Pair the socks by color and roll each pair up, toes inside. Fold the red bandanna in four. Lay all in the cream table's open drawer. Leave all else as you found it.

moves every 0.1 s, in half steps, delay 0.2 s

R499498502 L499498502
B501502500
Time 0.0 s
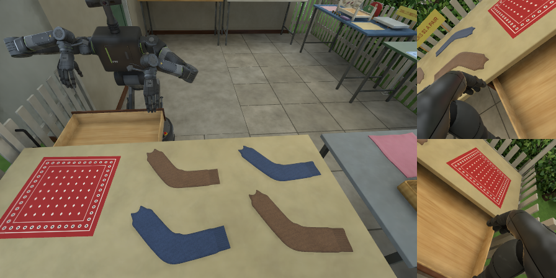C546 R319641496500600500508500400096t515488623i521606624m504606625r487607622l472604602e240610526 L422662472500600500492500600096t515512623i521394624m504394625r487393622l472396602e470652543

B504508500
B507515500
B511523500
B515530500
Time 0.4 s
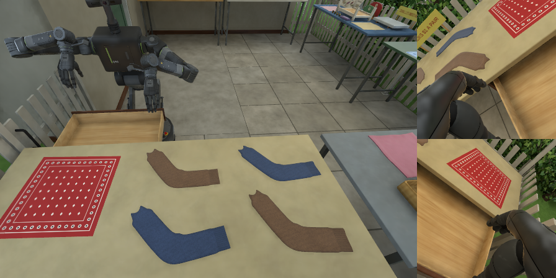C546 R322641494500600500508500400096t515488623i521606624m504606625r487607622l472604602e243610525 L424662471500600500492500600096t515512623i521394624m504394625r487393622l472396602e473652542

B518537500
B520543500
B523548500
B525552500
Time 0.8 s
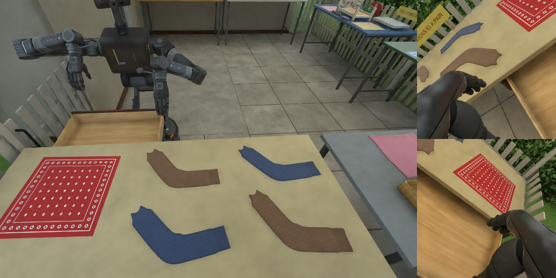C546 R338641488500600500507500400096t515488623i521606624m504606625r487607622l472604602e260610518 L441662465500600500492500600096t515512623i521394624m504394625r487393622l472396602e490652536

B527556500
B529560500
B530563500
B530563500
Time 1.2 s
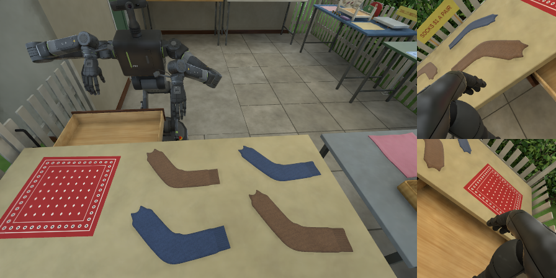C546 R363641478500600500508500400096t515488623i521606624m504606625r487607622l472604602e285610509 L466662455500600500492500600096t515512623i521394624m504394625r487393622l472396602e515652526

B531564500
B530562500
B530562500
B528558500
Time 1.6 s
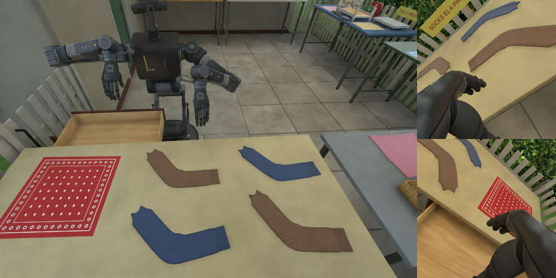C546 R393641467500600500507500400096t515488623i521606624m504606625r487607622l472604602e313610498 L495662444500600500492500600096t515512623i521394624m504394625r487393622l472396602e544652515

B527555500
B524550500
B522546500
B519540500
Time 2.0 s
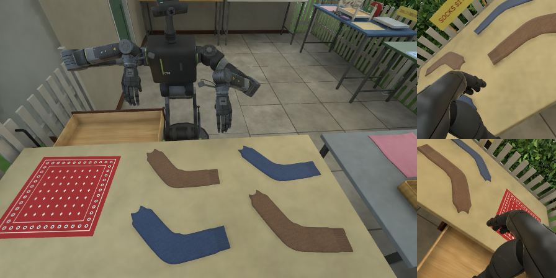C546 R418641457500600500508500400096t515488623i521606624m504606625r487607622l472604602e338610488 L521662434500600501492499600096t515512623i521394624m504394625r487393622l472396602e569652505

B516534500
B512526500
B509519500
B506511500
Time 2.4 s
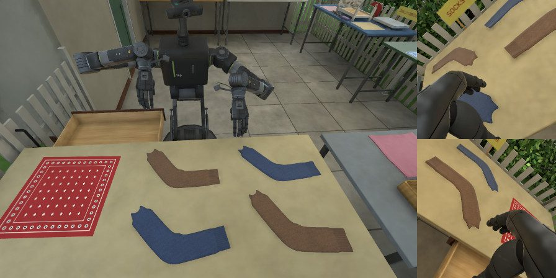C546 R434640451500600500508500400096t515488623i521606624m504606625r487607622l472604602e354610482 L536662428500600501492499600096t515512623i521394624m504394625r487393622l472396602e584652499

hold
B505501500
B513501500
B523502500
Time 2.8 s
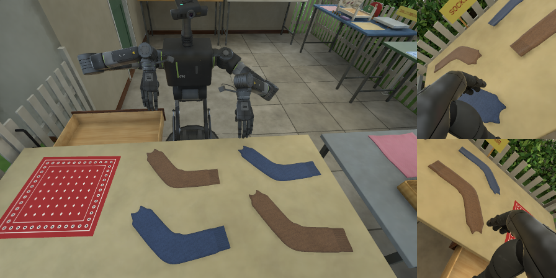C546 R436640450500600500508500400096t515488623i521606624m504606625r487607622l472604602e357610480 L539661427500600500492500600096t515512623i521394624m504394625r487393622l472396602e587652497

B532503500
B539504500
B546504500
B552504499
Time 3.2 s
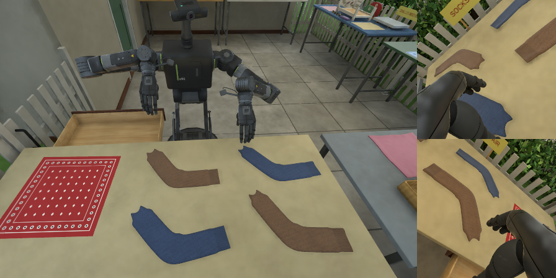C546 R439640437500600500508500400096t515488623i521606624m504606625r487607622l472604602e359610467 L541662414500600500492500600096t515512623i521394624m504394625r487393622l472396602e589652484

B556505499
B560505500
B563505500
B564505500
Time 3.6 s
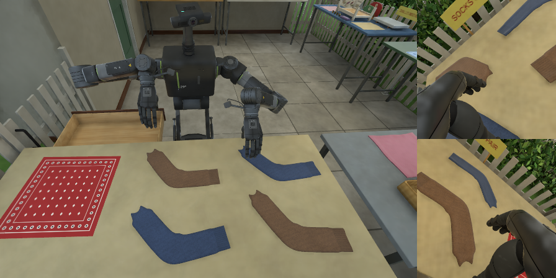C546 R442640413500600500507500400096t515488623i521606624m504606625r487607622l472604602e363610444 L545662390500600500492500600096t515512623i521394624m504394625r487393622l472396602e593652460

B563506500
B561505500
B557505499
B551505499
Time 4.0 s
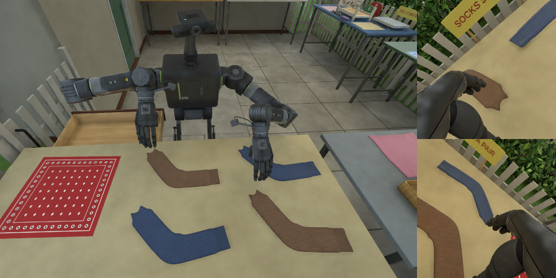C546 R447641385500600500507500400096t515488623i521606624m504606625r487607622l472604602e368610416 L549662362500600501492499600096t515512623i521394624m504394625r487393622l472396602e598652433

B547504500
B540503500
B533503500
B525502500
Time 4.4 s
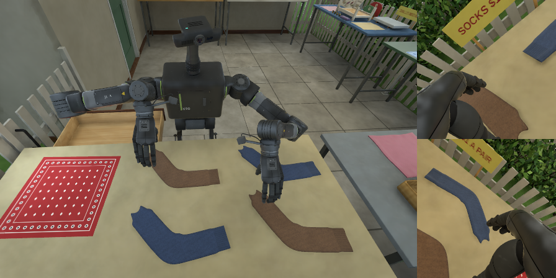C546 R450640365500600500507500400096t515488623i521606624m504606625r487607622l472604602e371609396 L552662342500600501492499600096t515512623i521394624m504394625r487393622l472396602e601652413

B515501500
B507501500
hold
hold
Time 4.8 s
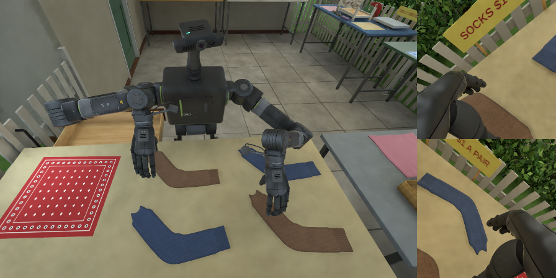C546 R451641357500600500507500400096t515488623i521606624m504606625r487607622l472604602e372609389 L553662334500600501493499600096t515512623i521394624m504394625r487393622l472396602e602652405

hold
hold
hold
hold
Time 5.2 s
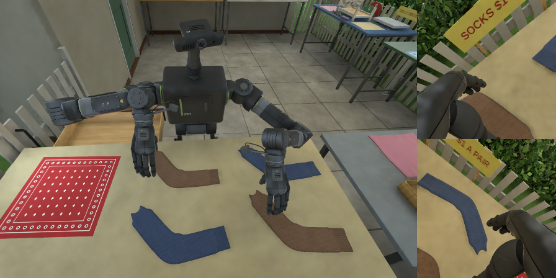C546 R451641358500600500507500400096t515488623i521606624m504606625r487607622l472604602e372610389 L554662334500600501492499600096t515512623i521394624m504394625r487393622l472396602e602652405

hold
R499498502 L499498502
R500510500e507538483 L500512500e493524495
R501530498502500501500e515582463 L500532500502500501500e486556486
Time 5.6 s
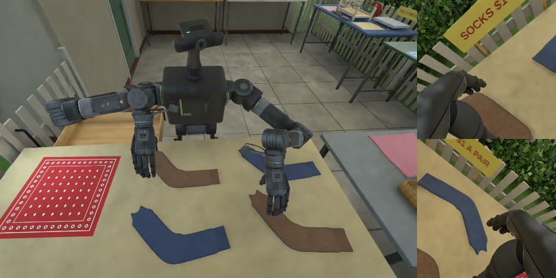C546 R451641358500600500507500400096t515488623i521606624m504606625r487607622l472604602e372610389 L554662334500600500492500600096t515512623i521394624m504394625r487393622l472396602e602652405

R501546498e521608452 L498548499e484578481
R500544500e523604453 L498544499e487576478
R499530504e523586459 L499528502e487564478
R499510508498500499500e521558469 L500506506498500499500e488542482
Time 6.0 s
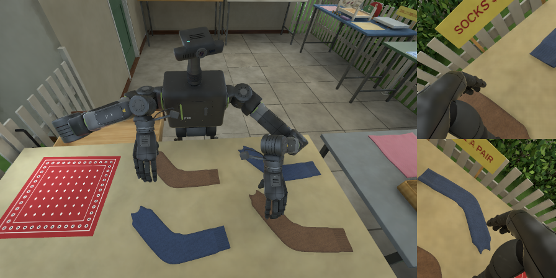C546 R451650357500600501507501400096t515488623i521606624m504606625r487607622l472604602e376629380 L553672334499600502492498600096t515512623i521394624m504394625r487393622l472396602e600666402

Re516530483 L500494506e490518492
L500492504e494502498
hold
hold
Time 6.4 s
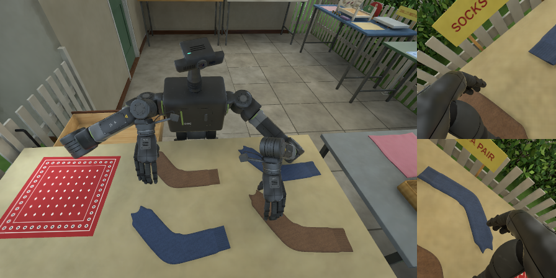C546 R451650358500600500507500400096t515488623i521606624m504606625r487607622l472604602e379636376 L554671334500600500492500600096t515512623i521394624m504394625r487393622l472396602e598671400

hold
R491504490500492500500t500504501i500497501m500496500r500496500l500497502e481500516 L480496492497516497500t500497501i500503501m500504500r500504500l500503502e504484495
R485508479500482500500t500509501i500491501m500491500r500491500l500493504e461498534 L462492483494530493500t500491501i500509501m500509500r500510500l500507504e501476486
R479510472500480500500t500510501i500489501m500488500r500488500l500491504e456498541 L452490479495536491500t500488501i500511501m500512500r500512500l500509504e491484479
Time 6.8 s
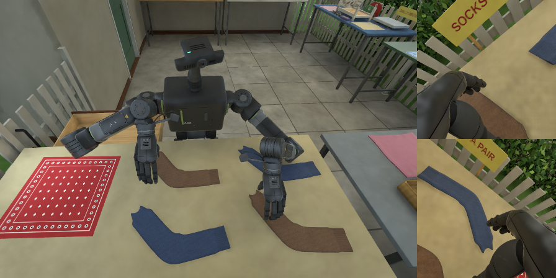C546 R451651357500600501510501400096t515489623i521605624m504605625r487606622l472604603e377637377 L552671333501600500497500600096t515512623i521395624m504395625r488394622l472396603e598670400

R479510472498480499500t500513500i500488500m500488500r500488500l501491504e461504538 L451492478494538493500t500488500i500512500m500512500r500512500l501509504
R481510473498478499500t500512500i500489500m500488500r500488500l501492503e470516531 L451490478494540493500t500489500i500511500m500512500r500512500l501508503
R481512473500478500500t500512500i500489500m500488500r500488500l500491502 L452490479494540493500t500488500i500511500m500512500r500512500l500509502
R481510473500480500500t500513500i500489500m500488500r500488500l500487501 L453490477492538493500t500487500i500511500m500512500r500512500l500513501
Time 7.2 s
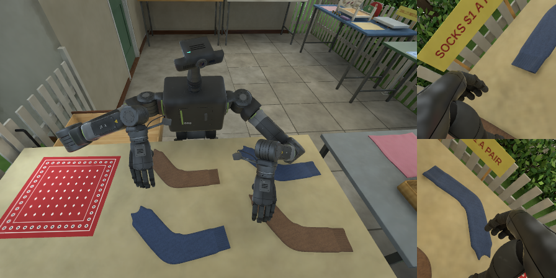C546 R447653351500600500525500403071t515504624i521589626m504590625r488590622l473593608e369637385 L543670328506600496524503597071t515497624i521411626m504410625r488410622l473407608e595668395

R481510473498480499500t500512500i500489500m500488500r500489500l500488500 L455492478494536493500t500488500i500511500m500512500r500511500l500513500
R482510474498478499500t500504500i500498500m500499500r500495500l500495500 L454490480494538493500t500496500i500502500m500501500r500505500l500505500
R481510473500478500500t501516497i500492499m500496499r500496500l500497500 L454490480494538493500t501484498i500508499m500504499r500504500l500503500
R481510473500480500500t500501500i500497500m500497500 L455490478492538493500t500499500i500503500m500503500
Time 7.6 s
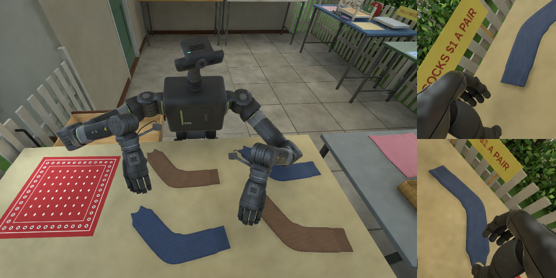C546 R443656345500600500539500408045t515517624i521577626m504577625r488577622l473578609e365641389 L533668323509599490550505586045t515483624i521423626m504423625r488423622l473422609e590666389

R482510474498480499500t500507499i500494499m500496499l500498500 L455490478494538493500t500494499i500505499
R482512474498480499500t501517496i500488498m500492499 L454490480494538493500t499505500i500499500
R481510473500480500500t500497500i500501500m500499500 L454490480494538493500t500503500i500499500
R482510474500478500500t499491502m500501501 L454492480494538493500
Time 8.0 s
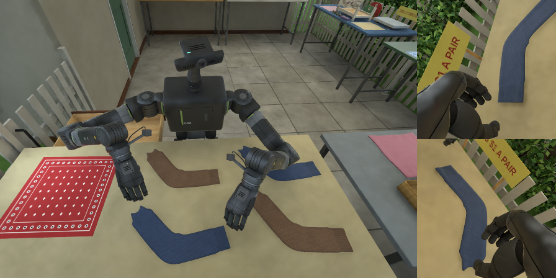C546 R439659338500600500553500415028t516528623i521570624m504573624r488575622l472577609e363643393 L523667318511598483572504569036t515477624i521427625m504426625r488425622l473423609e584664384

R483510472498478499500 L455492478494538493500
R482510474500480500500t500495501 L457490479492538493500
R482510474500480500500 L457490479492536493500
R482510474500480500500 L456490480494536493500
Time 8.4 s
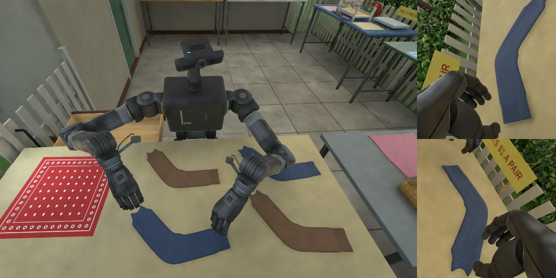C546 R435661332500600500565500424039t515520625i521574625m504574625r488575622l472577609e363645393 L513665312510596476589502546040t515481624i521426625m504426625r488425622l473423609e577661378

R484510474500480500500 L458490481496534494500
R491504484 L475492488495524496500
R500500496498496499500
R503496503
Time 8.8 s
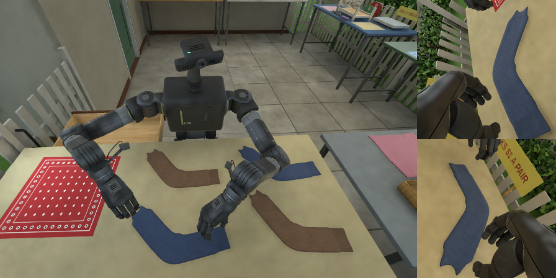C546 R431664327500600501574500433039t515520625i521574625m504574625r488575622l472577609e364647392 L505664308508595470597499524040t515481624i521426625m504426625r488425622l473423609e569657374

hold
L501498503
hold
hold
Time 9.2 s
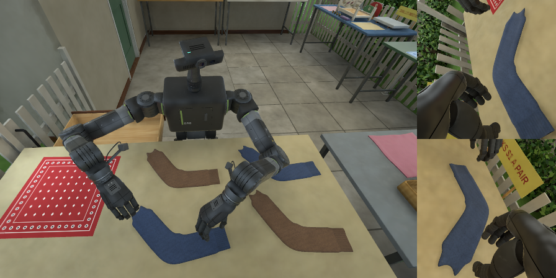C546 R432663327500600500575500433039t515520625i521574625m504574625r488575622l472577609e363647393 L505664308508595470597499524040t515481624i521426625m504426625r488425622l473423609e569657374

R503496503
L503496503
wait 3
R507524505500498500500 L509524506513498505500
R514552508 L516552508527498508500
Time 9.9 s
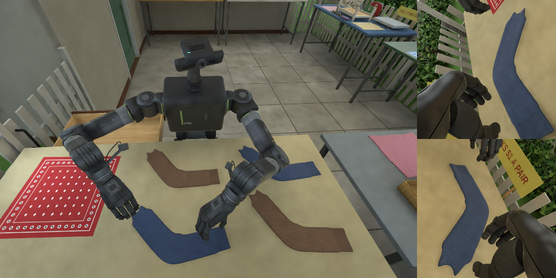C546 R432663327500600500574500433039t515520625i521574625m504574625r488575622l472577609e363647393 L505664308508595470597499524040t515481624i521426625m504426625r488425622l473423609e569657374

R517568507501496503500e496518509 L522566509533496509500
R517566507 L520562510531496508500
R514558508500496500500 L517556511527496508500
R510548506 L514550508521498506500
